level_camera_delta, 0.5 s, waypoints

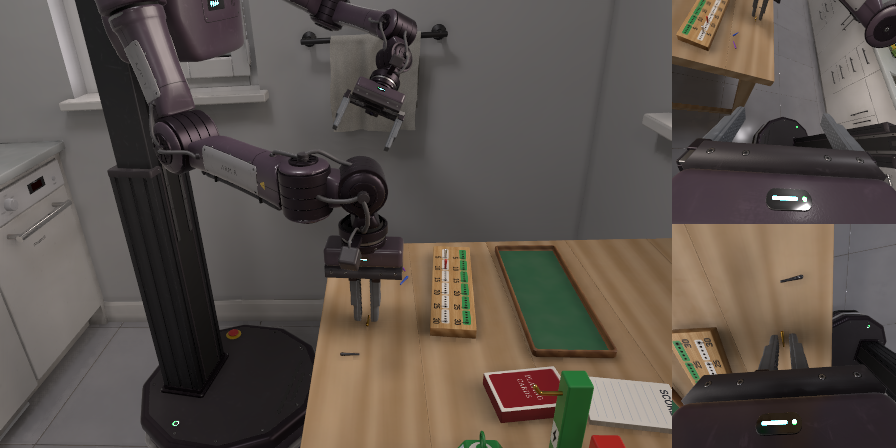R 18 468 654, 0 100 1, -99 0 15, 14. L 38 316 1092, -40 62 -67, -90 -40 17, 110. Camera 489, -3 44 90, 100 6 0

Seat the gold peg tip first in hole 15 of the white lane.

R502506500500499500500 L500500500
